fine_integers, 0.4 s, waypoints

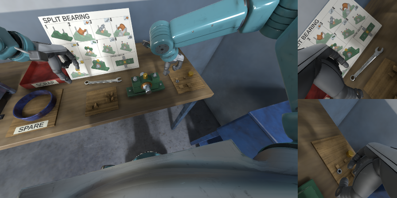R 501 -199 99, -1 1 -100, 39 -92 -1, 15, tips 17 26 106, 17 68 108, 6 44 74. L 496 216 180, 0 0 -100, -98 21 0, 40, tips 16 -9 124, 15 -84 126, 6 -43 74. Base. Camera 155 -14 450, 52 -11 -85, -20 -98 0
50118,-19909,9922,-30693,-6277,110,1514,1715,2590,10619,1722,6821,10786,622,4385,7435,49633,21631,17983,19778,-24383,34,3973,1564,-887,12439,1533,-8394,12553,619,-4326,7429,0,0,0

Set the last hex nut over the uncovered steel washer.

50358,-25272,4241,-31271,-2775,55,1539,1691,2655,10650,1704,6785,10798,622,4388,7448,49618,21617,18039,19784,-24389,28,3953,1560,-893,12440,1536,-8415,12554,621,-4327,7442,-3,-7,-2
